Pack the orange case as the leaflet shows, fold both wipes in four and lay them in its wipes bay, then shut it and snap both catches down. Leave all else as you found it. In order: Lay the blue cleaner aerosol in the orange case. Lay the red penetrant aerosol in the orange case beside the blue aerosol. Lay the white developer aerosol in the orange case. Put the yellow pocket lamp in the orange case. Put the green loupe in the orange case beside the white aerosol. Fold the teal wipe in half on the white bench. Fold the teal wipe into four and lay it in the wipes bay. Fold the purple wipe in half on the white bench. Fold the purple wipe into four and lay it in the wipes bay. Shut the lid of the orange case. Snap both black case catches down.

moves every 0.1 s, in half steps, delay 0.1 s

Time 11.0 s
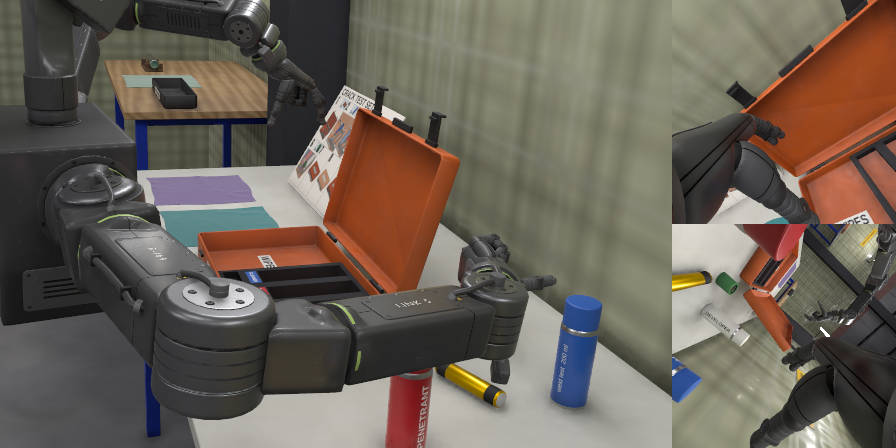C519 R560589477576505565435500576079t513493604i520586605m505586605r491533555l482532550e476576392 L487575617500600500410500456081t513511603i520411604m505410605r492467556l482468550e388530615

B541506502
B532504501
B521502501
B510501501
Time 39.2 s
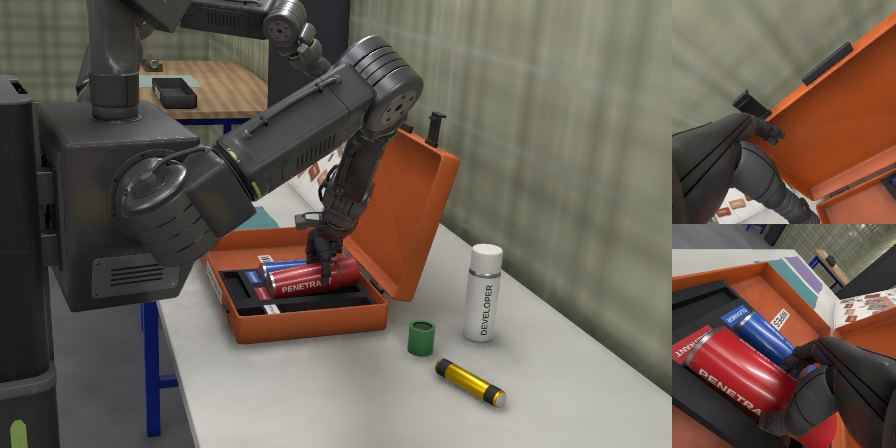C519 R498636579500600500469500595045t512509605i520567605m505567605r491536547l482535542e513540504 L500575628500600500411500455081t513511603i520411604m505410605r492467556l482468550e404530626

R503526498495500518500
R500520497
hold
hold
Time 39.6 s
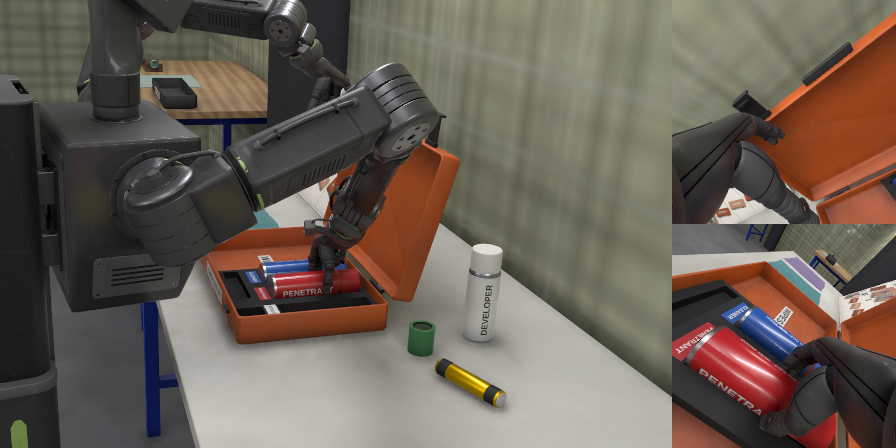C519 R499640579491600497470500595045t512509605i519567605m505567605r491536547l482535542e518548503 L500575628500600500411500455081t513511603i520411604m505410605r492467556l482468550e403530626

R498500497
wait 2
Rt502516498i500492499m500492499
Rt499500500i500499500m500499500
R498498497t500499500i500501500m500501500
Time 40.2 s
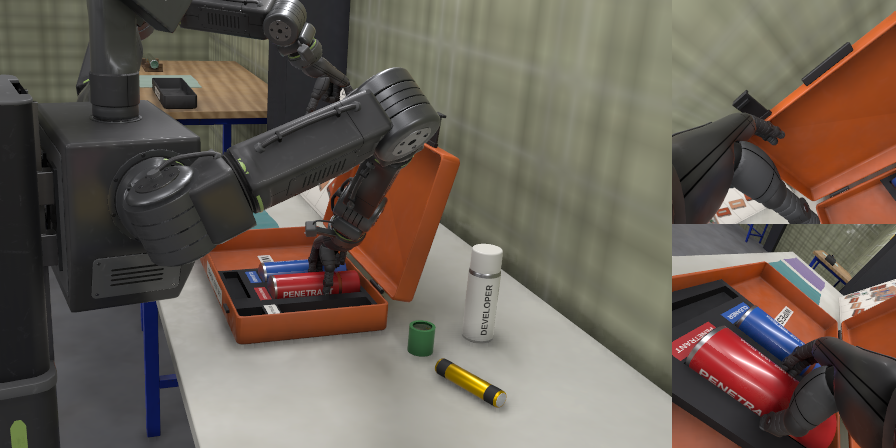C519 R499640579490600497470500595046t512508604i520567605m505567605r491536547l482535542e519549502 L500575628500600500411500455081t513511603i520411604m505410605r492467556l482468550e404530626

R498494497t500499500i500502500m500502500
R499480496t500499500i500503500m500503500
R500464497t500498500i500503500m500503500
R504442492503496498500t501493500i500508500m500508500r500500502l500499503
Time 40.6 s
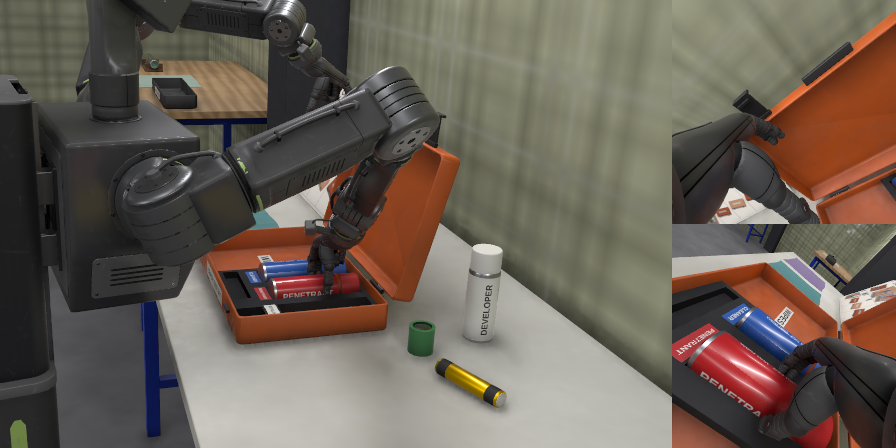C519 R498640579490600497469500595049t511507604i520569605m505569605r491536547l482535542e518548502 L500575628500600500411500455081t513511603i520411604m505410605r492467556l482468550e404530626

R512426482505490494500t501489500i500513500m500513500r500499503
R533424457510480490500t501487499i500513500m500515500r500498506l501498505e525484417
R558432430516470489500t501492500i500508500m500510500l501499503e543510380
R575448411522466487500i500504500r500500503e551536357
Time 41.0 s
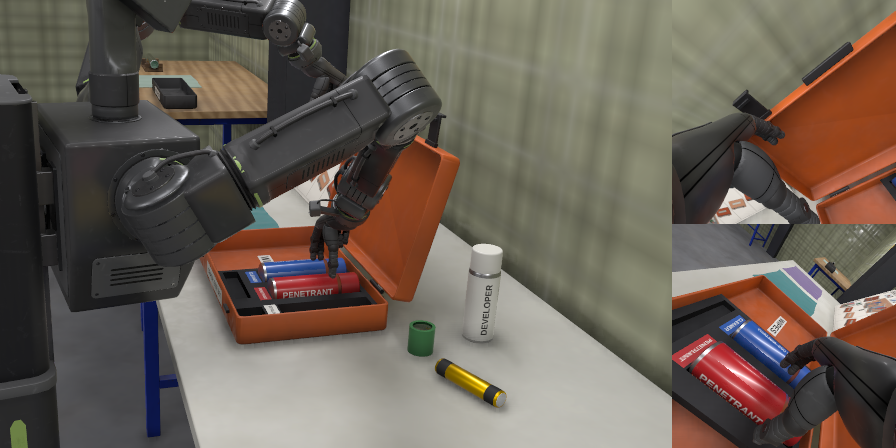C519 R501629576494600500465498594072t512496604i520582606m505581605r491535550l482534546e519542495 L500575628500600500411500455081t513511603i520411604m505410605r492467556l482468550e404530626

R583462405527466483500r500500502l500500501e544554350
R581474407529468482500l500500501e533566355
R577482412532470480500r500500502l500500501e521574366
R575486418534472479500l500500501
